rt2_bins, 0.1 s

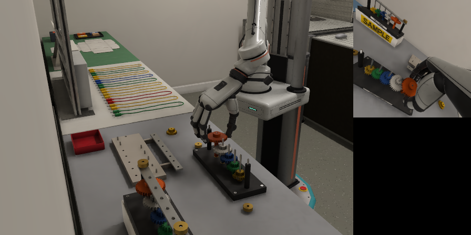R 587 291 902, 2 -1 -100, 95 -31 2, 65, tips 21 24 177, 30 111 178, 5 110 178, -17 105 172, -39 108 155. Base. Camera 1369 1073 1452, -56 -72 -40, -78 63 -3

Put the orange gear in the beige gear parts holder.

0 129 128 138 128 128 128 161 128 128 128 128 128 128 128 128 128 128 128 128 128 128 128 128 128 128
